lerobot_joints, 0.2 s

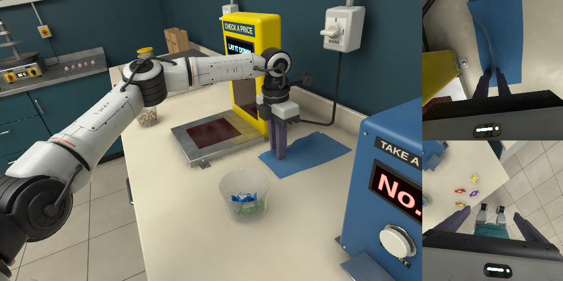R joints 155 -6 -122 59 -19 102 -127, 371 33 322, 0 0 -100, 0 -100 0, 128. L joints 3 103 -17 60 -71 85 11, 309 722 15, 1 -1 -100, 70 -71 1, 20. Torso joints 303. Camera 434 116 457, -41 75 -52, 91 39 -15
{"right_j1.pos": 154.8, "right_j2.pos": -5.6, "right_j3.pos": -121.6, "right_j4.pos": 59.2, "right_j5.pos": -18.8, "right_j6.pos": 101.7, "right_j7.pos": -127.3, "right_grip.pos": 100, "left_j1.pos": 3.0, "left_j2.pos": 102.9, "left_j3.pos": -16.7, "left_j4.pos": 59.9, "left_j5.pos": -71.2, "left_j6.pos": 84.6, "left_j7.pos": 11.2, "left_grip.pos": 15, "t1.pos": 303.2}

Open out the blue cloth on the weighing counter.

{"right_j1.pos": 154.7, "right_j2.pos": -5.8, "right_j3.pos": -121.6, "right_j4.pos": 58.9, "right_j5.pos": -18.8, "right_j6.pos": 101.8, "right_j7.pos": -127.3, "right_grip.pos": 100, "left_j1.pos": 0.9, "left_j2.pos": 102.6, "left_j3.pos": -14.7, "left_j4.pos": 60.2, "left_j5.pos": -71.8, "left_j6.pos": 84.6, "left_j7.pos": 12.0, "left_grip.pos": 8, "t1.pos": 303.0}
